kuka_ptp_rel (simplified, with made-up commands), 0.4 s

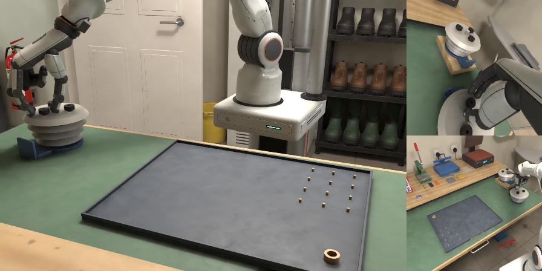R joints 27 22 93 -29 35 22, 673 -326 942, 0 0 -100, 73 -69 0, 34, tips 21 39 176, 33 94 178, 9 94 178, -14 57 94, -30 56 85. Torso joints 441. Base. Camera 1359 528 1263, -81 -46 -36, -50 87 0

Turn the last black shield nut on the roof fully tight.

PTP_REL {A1 -0.01, A2 -0.12, A3 -0.06, A4 0.04, A5 0.20, A6 -0.15}
GRIP(23.6)
SET_thumb({thumb_x 0.0, thumb_y 7.4, thumb_z 0.7})
SET_index({index_x 0.1, index_y -3.7, index_z 1.0})
SET_middle({middle_x -0.1, middle_y -5.7, middle_z 0.0})
